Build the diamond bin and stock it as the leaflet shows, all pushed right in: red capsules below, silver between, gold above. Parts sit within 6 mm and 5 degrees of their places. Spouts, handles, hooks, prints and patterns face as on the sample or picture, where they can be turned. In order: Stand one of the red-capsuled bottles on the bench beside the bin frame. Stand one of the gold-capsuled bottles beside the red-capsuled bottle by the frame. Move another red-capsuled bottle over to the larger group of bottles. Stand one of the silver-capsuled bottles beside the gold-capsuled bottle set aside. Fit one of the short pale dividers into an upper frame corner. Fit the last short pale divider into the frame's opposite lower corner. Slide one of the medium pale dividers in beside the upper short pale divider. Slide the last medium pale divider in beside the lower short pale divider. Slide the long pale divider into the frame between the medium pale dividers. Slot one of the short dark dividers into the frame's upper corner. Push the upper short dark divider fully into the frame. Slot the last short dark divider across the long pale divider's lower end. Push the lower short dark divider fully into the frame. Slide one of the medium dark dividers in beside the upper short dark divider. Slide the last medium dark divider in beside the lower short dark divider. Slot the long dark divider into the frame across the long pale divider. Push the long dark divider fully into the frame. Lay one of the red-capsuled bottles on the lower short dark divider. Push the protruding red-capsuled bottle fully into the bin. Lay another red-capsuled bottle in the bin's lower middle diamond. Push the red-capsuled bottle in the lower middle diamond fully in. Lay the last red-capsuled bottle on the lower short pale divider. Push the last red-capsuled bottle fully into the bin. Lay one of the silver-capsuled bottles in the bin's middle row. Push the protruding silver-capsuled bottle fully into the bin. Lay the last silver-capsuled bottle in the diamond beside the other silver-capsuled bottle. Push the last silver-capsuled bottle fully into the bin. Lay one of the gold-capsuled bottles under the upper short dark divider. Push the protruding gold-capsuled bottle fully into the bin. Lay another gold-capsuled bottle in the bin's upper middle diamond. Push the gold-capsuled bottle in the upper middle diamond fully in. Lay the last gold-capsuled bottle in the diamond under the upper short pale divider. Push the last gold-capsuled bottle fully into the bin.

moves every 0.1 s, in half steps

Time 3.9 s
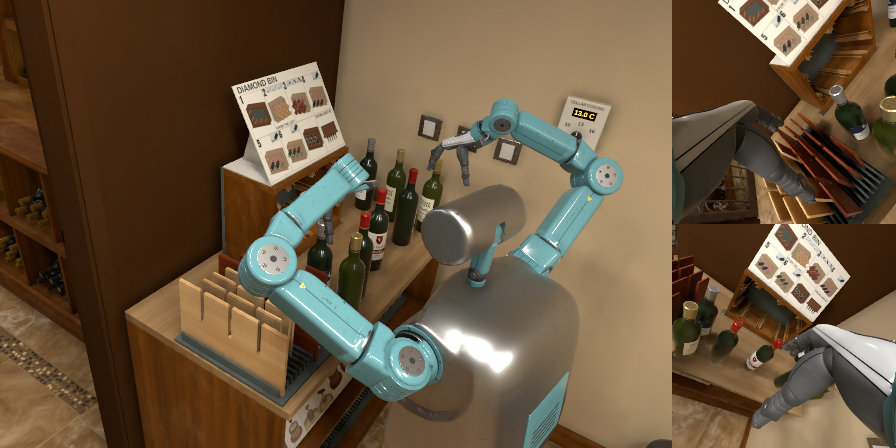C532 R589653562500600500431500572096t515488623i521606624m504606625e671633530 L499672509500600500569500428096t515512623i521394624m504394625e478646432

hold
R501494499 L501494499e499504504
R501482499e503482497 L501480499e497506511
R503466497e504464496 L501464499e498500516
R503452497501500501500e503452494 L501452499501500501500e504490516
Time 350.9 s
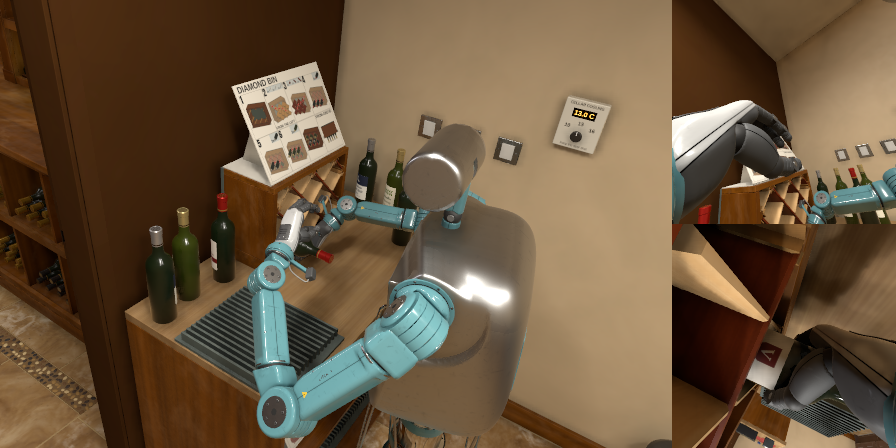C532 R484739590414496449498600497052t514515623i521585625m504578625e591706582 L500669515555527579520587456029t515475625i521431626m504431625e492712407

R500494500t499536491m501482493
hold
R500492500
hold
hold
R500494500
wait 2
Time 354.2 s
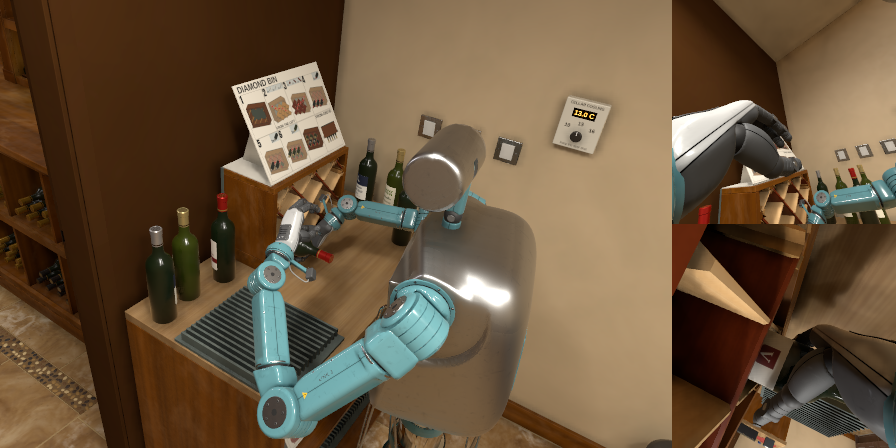C532 R484739591414496450497600497096t515489623i521605624m504605625e591705583 L500669515555527579520587456029t515475625i521431626m504431625e492712407

R504502504
R504502504
Ri500501500
R513502499
R534502495i500501500
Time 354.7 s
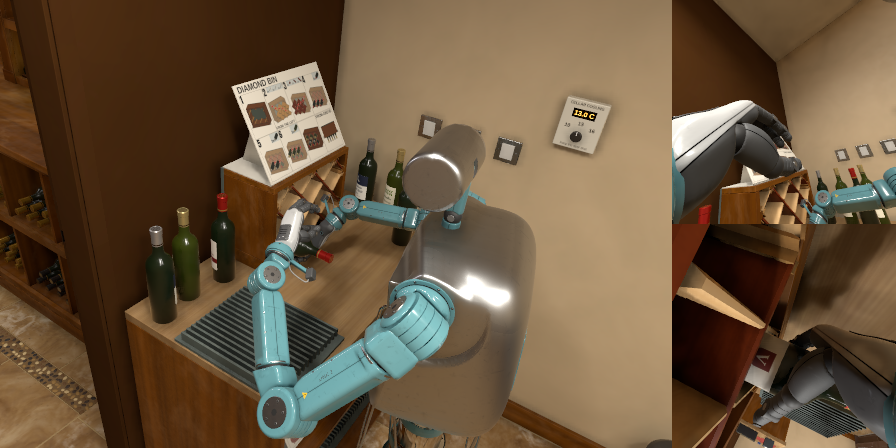C532 R487739592414496450497600497096t515489623i521605624m504605625e592705583 L500669515555527579520587456029t515475625i521431626m504431625e492712407

R560500489i500499500
R578500485501502501500
R587498477500508506500e601486486
R587494469497516511500
R584490463494524514500
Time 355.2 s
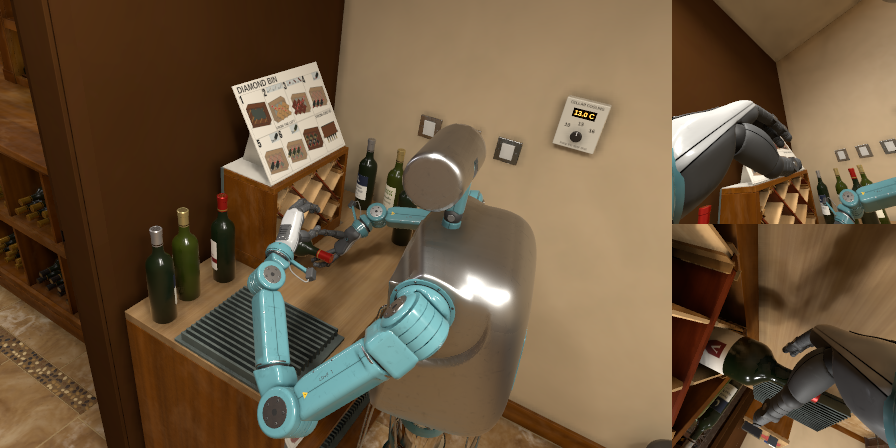C532 R508738586410491458492600497096t515489623i521600626m504605625e616701580 L500669515556527579520587456029t515475625i521431626m504431625e492712407

R577488461494530517500
R573486460496532518500
R571486461496532518500
R564488463493532518500
R553488465493532518500
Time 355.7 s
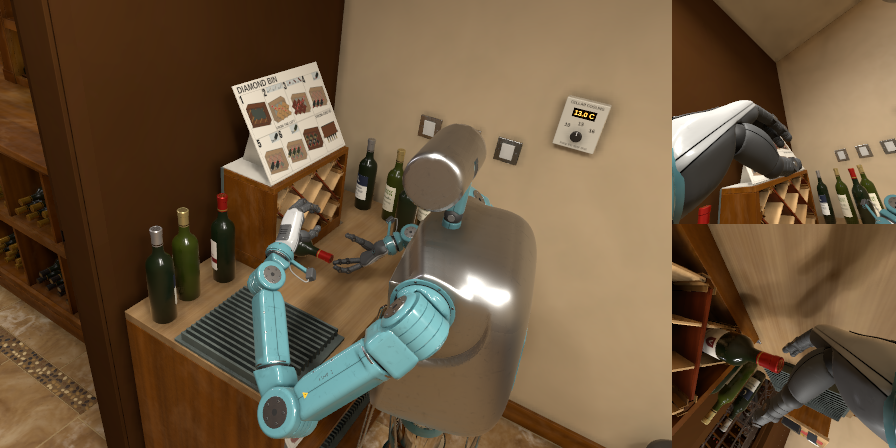C532 R526734577404475487475597497096t515489623i521600626m504605625e641700561 L500669515556527579520587456029t515475625i521431626m504431625e492712407

R536488471496530518500
R520488475497528517500
R509488477496526516500
R502488479496526513500
R499488482496524513500
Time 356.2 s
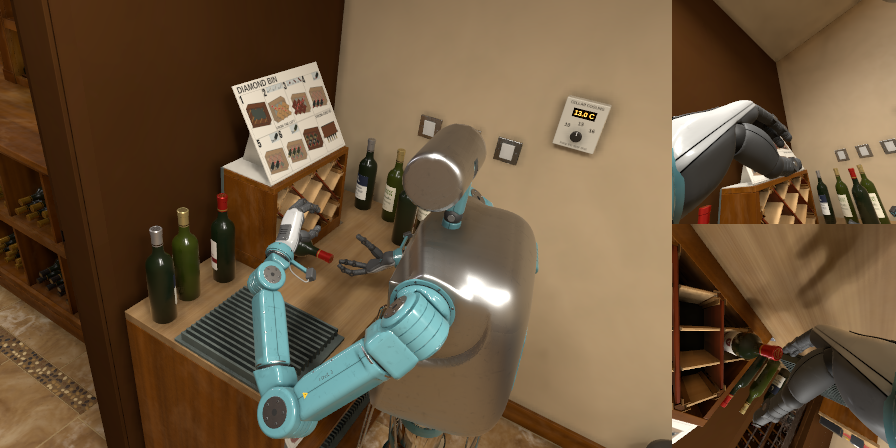C532 R530729572409461513461592502096t515489623i521600626m504605625e648704542 L500669515555527579520587456029t515475625i521431626m504431625e492712407

R500490486497518511500
R499494490498512507500
R499498496
hold
R500500500
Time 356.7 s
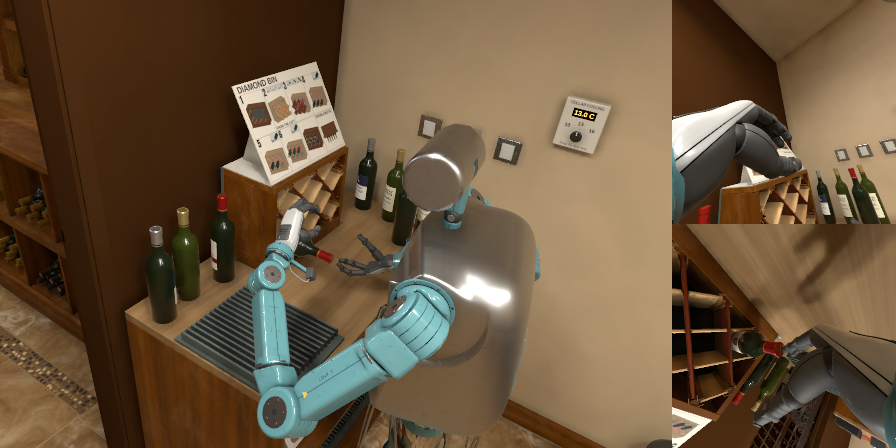C532 R531728571412458520458590504096t515489623i521600626m504605625e648705537 L500669515555527579520587456029t515475625i521431626m504431625e492712407

hold
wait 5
R500502500
hold
hold
hold
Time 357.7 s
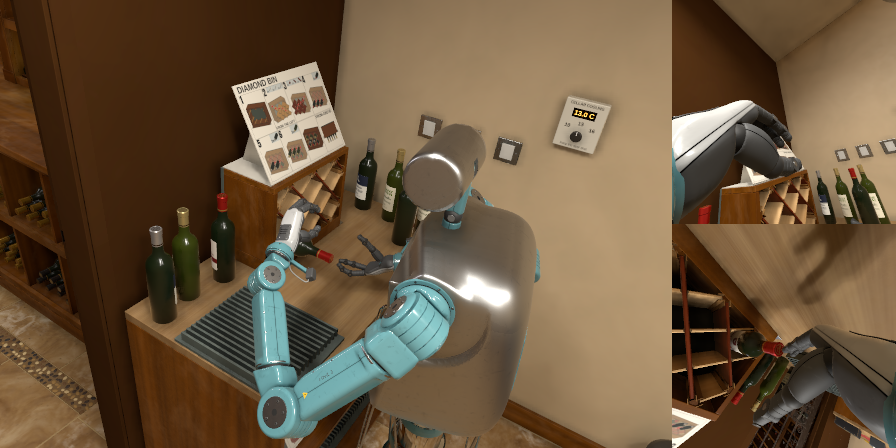C532 R531729570411458520458591504096t515489623i521600626m504605625e648706536 L500669515555527579520587456029t515475625i521431626m504431625e492712407

R489498508
R474496517499500501500
R461500526
R456502532
R453500535
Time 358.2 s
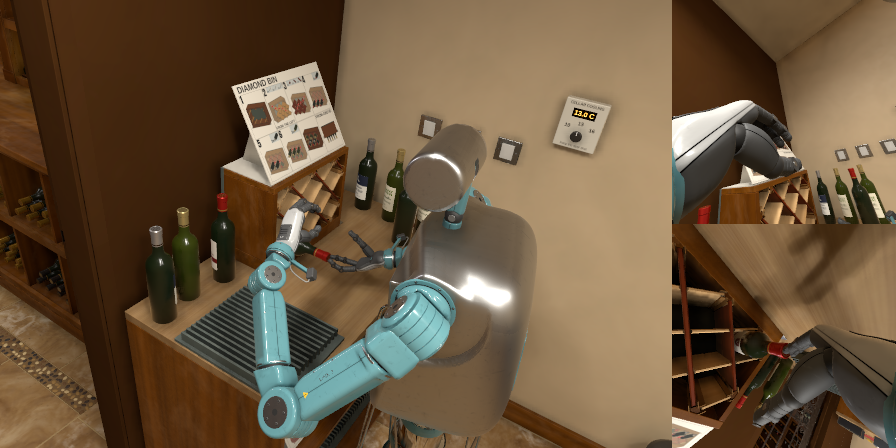C532 R523729576412458520457590503096t515489623i519599626m504605625e643702557 L500669515555527579520587456029t515475625i521431626m504431625e492712407

R449498536i502506498
R450498535i503507498
R456496529i503507498
R466496522i503507498
R474498517i504505498
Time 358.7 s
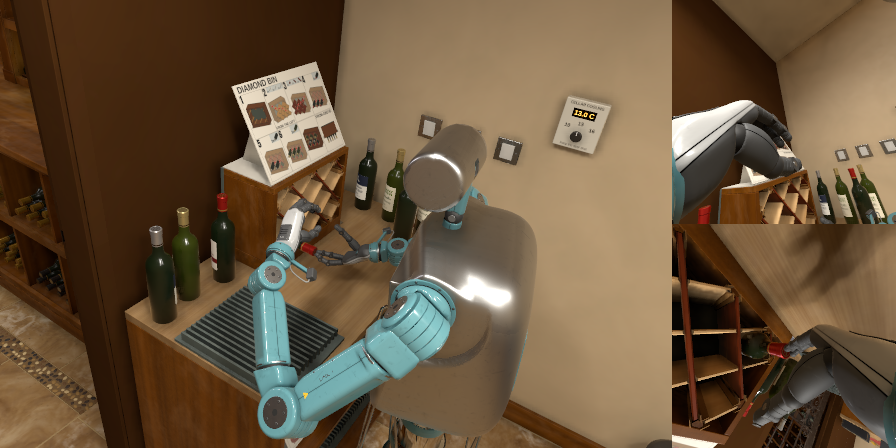C532 R513728582411458520458591502096t515489623i520605625m504605625e632701570 L500669515555527579520587456029t515475625i521431626m504431625e492712407

R483498511
R491498506
R507498496
R519498487i504504498
R526500481i500503499
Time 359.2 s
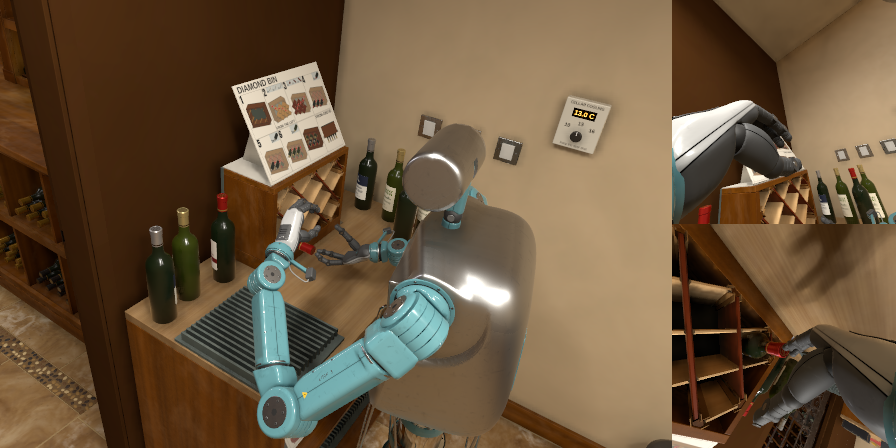C532 R514728582412458520457590503096t515489623i523604625m504605625e633701570 L500669515555527579520587456029t515475625i521431626m504431625e492712407

R524500482i498501500
R516500490
hold
hold
hold
hold
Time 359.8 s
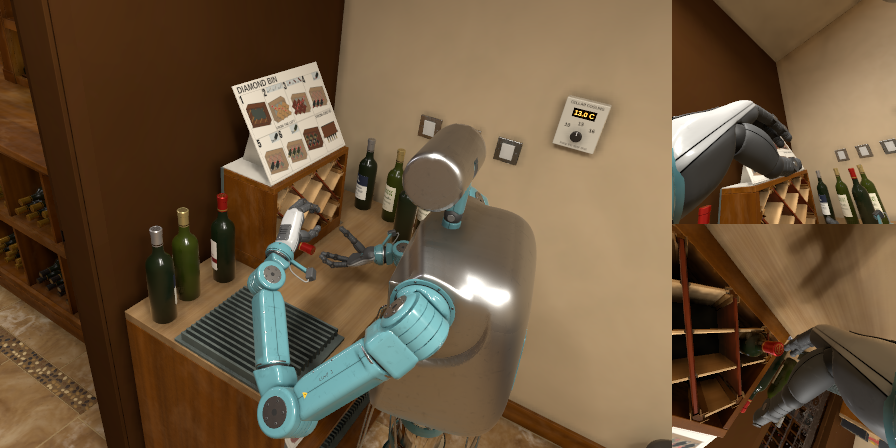C532 R517728580412457520457590503096t515489623i521605624m504605625e636702566 L500669515555527579520587456029t515475625i521431626m504431625e492712407

R509500494
R517500489
R520500486
R517498489
R510500493
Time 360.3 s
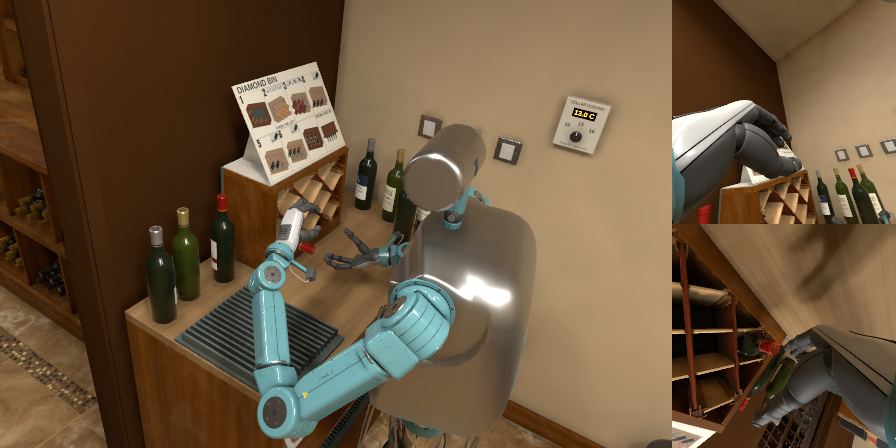C532 R521728577412457520457590503096t515489623i521605624m504605625e640701562 L500669515555527579520587456029t515475625i521431626m504431625e492712407

hold
hold
hold
R500496500e501498499 L500494500e506502506
R500482500e501486496 L501482499e522502517
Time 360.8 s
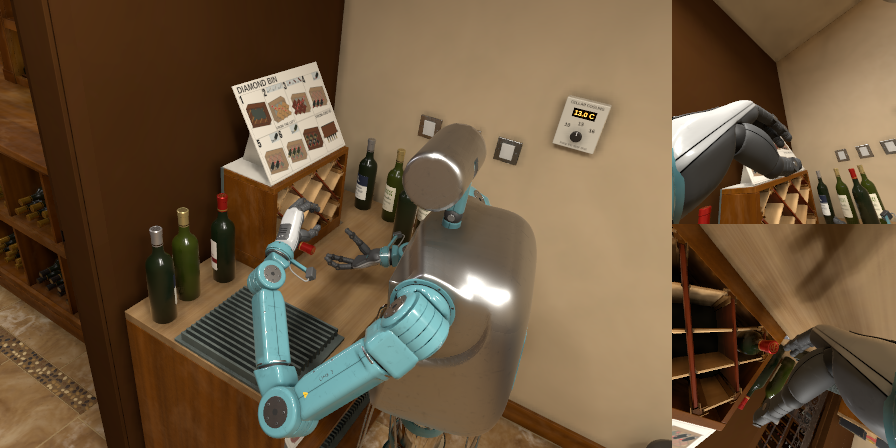C532 R521727577412457520457590503096t515489623i521605624m504605625e640701561 L500668515555527579520587456029t515475625i521431626m504431625e493713408

R501464499e501470499 L503466500e535492527
R501452499e501458504 L503452500e534480529
R500448500e500450514 L500448500e527472527
R499452501e498452513 L499454501e522468523
R500458500e500458506 L499458501e522468520
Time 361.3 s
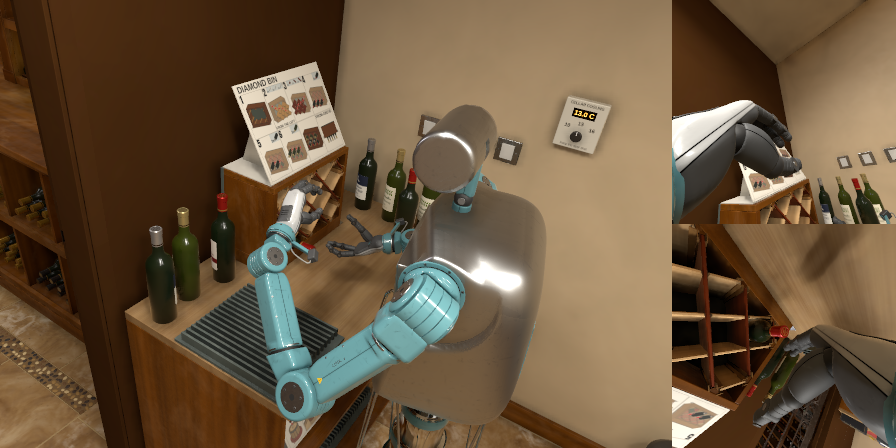C532 R521714577412457520457590503096t515489623i521605624m504605625e641690563 L500655515555527579520587456029t515475625i521431626m504431625e500707415

R500466500e500466497 L500466500e525470517
R500480500e499480487 L500480500e527478513
Re500494489 L499494501e517492509
Le506502506
hold
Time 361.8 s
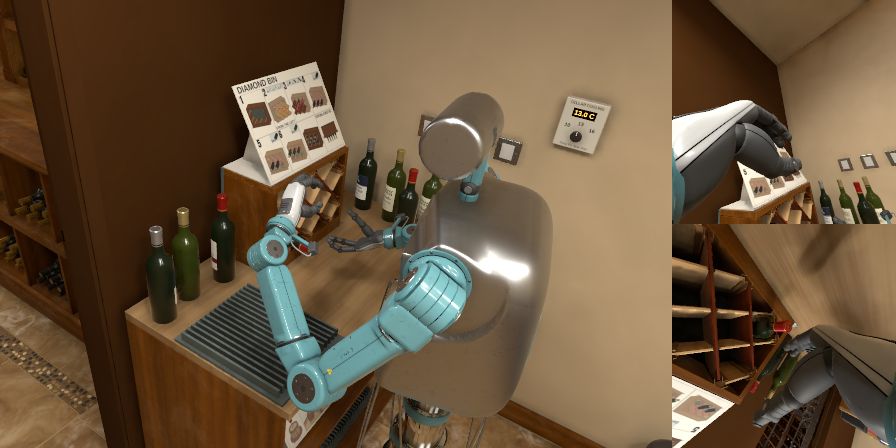C532 R521711577412457520457590503096t515489623i521605624m504605625e641686561 L500652515556527579520587456029t515475625i521431626m504431625e505703418

hold
hold
B499496504
B496484517
B493469533
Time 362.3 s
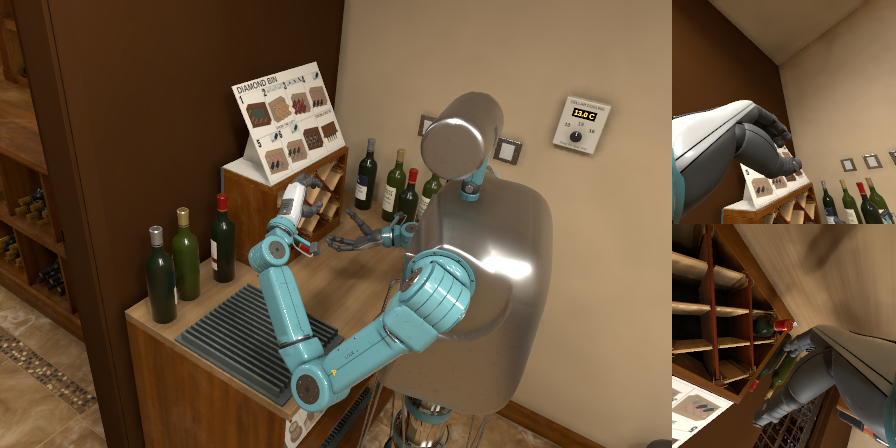C532 R519711578411458517457590502096t515489623i521605624m504605625e640685565 L500652515553527581522587457029t515475625i521431626m504431625e508703419

R503502506500500500500 B491458543
B490455545
B491461539
B494475526
R499498496
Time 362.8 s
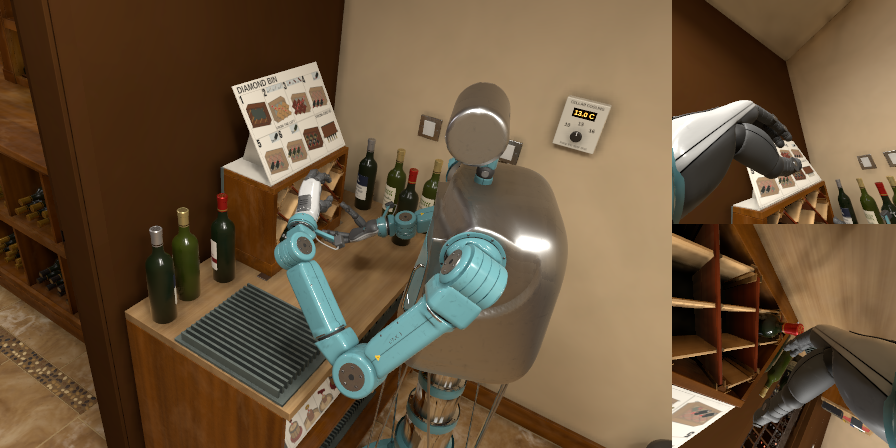C532 R516711587410457504457590496096t515489623i521605624m504605625e636685591 L506652522541527587527587460029t515475625i521431626m504431625e527703426

hold
hold
hold
hold
hold
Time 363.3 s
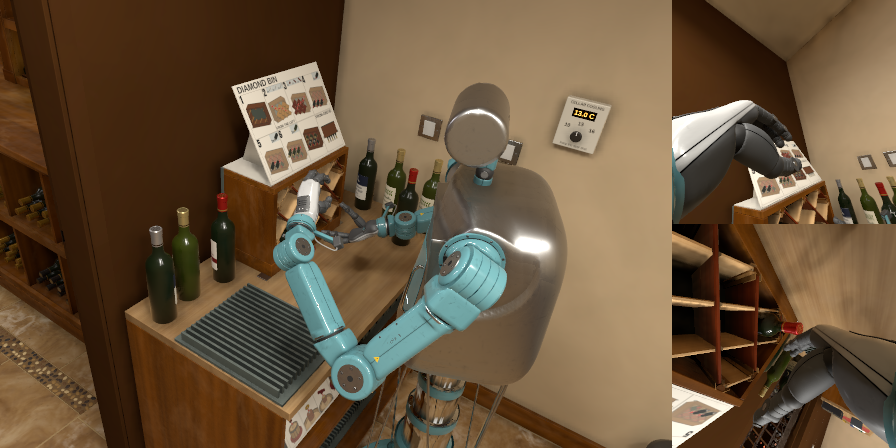C532 R516711586410457505457590496096t515489623i521605624m504605625e636685591 L505652521542527587527587460029t515475625i521431626m504431625e526703426

hold
hold
hold
hold
R521498510493500498500t500502501i500497501m500497500
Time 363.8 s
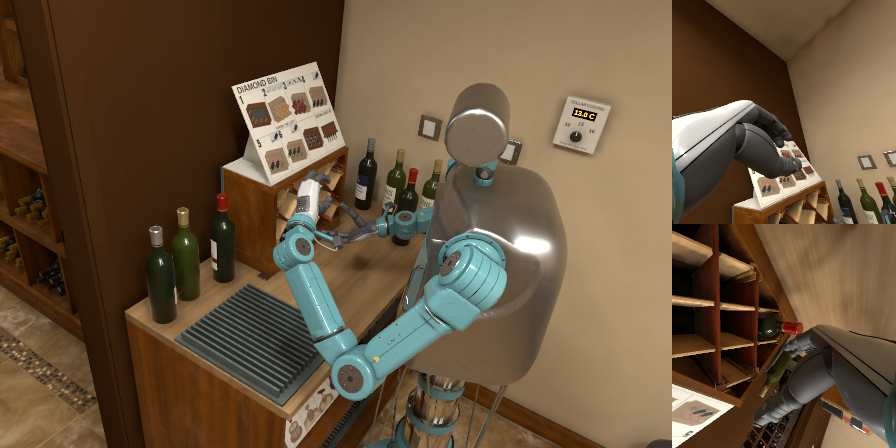C532 R516711586410458505457590496096t515489623i521605624m504605625e636685591 L505652521541527587527587460029t515475625i521431626m504431625e526703426

R544494519483500497500
R569492528472500494500
R584490538466502494500
R591490542465504492500
R591488542465504492500
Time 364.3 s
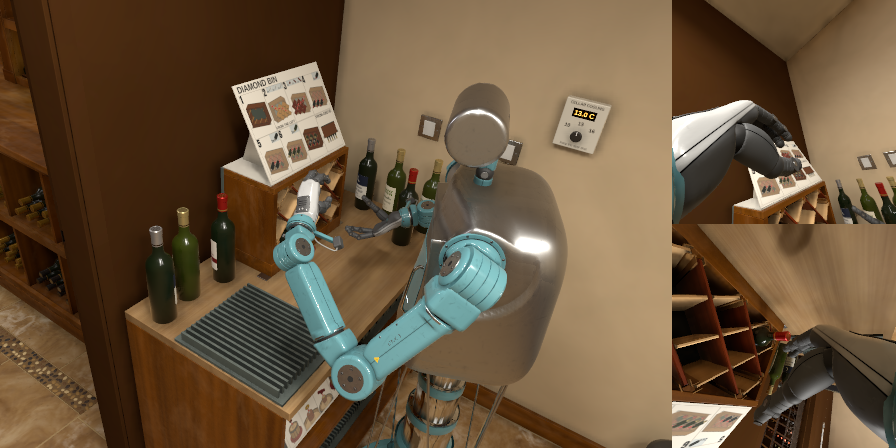C532 R537709596407467517463588471096t515491624i521602625m504602625e654680575 L505651521542527587527587460029t515475625i521431626m504431625e526703426

R587486541462504492500
R582484541462504492500
R576484538465506492500e529468464
R572482536466508491500e523478461
R566482533466508488500e517488461
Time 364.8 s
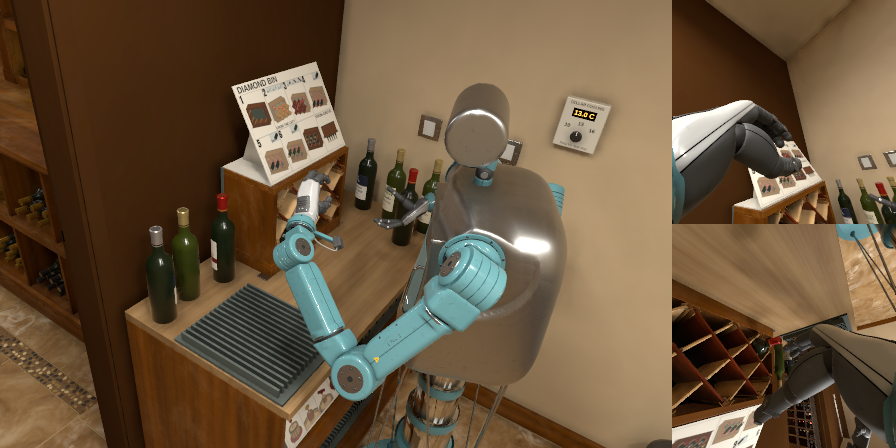C532 R558705607406484531469577444096t515491624i521602625m504602625e664669565 L505652521542527587527587460029t515475625i521431626m504431625e526703426

R559482532465510487500e510498465
R553480532465512487500e506502472
R549480530468512487500e503500483
R544478527469512485500e503498492
R539478526468514484500e501498499
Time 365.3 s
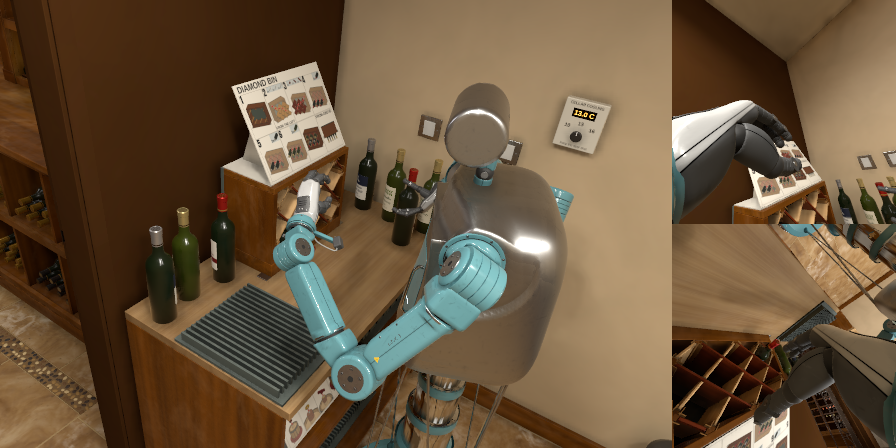C532 R572700615410508542471560426096t515491624i521602625m504602625e666668558 L505652521542527587527587460029t515475625i521431626m504431625e526703426

R538484527466514485500e499502504
R539490532466514488500e496506510
R542496534468514490500e491512514
R543502536466512491500e488518517
R546510539465512492500e484524521
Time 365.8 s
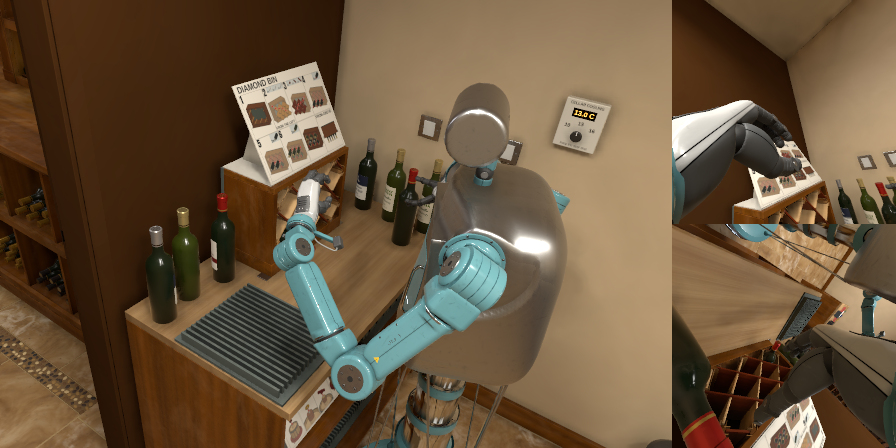C532 R584700624417532546467538414096t515491624i521602625m504602625e664670561 L505651521541527587527587460029t515475625i521431626m504431625e526703426

R549518542465514492500e478530524
R550528543465514495500e476532527
R553536546465514498500e470536532
R553542546466512500500e468530539
R548546546467512501500e473512546
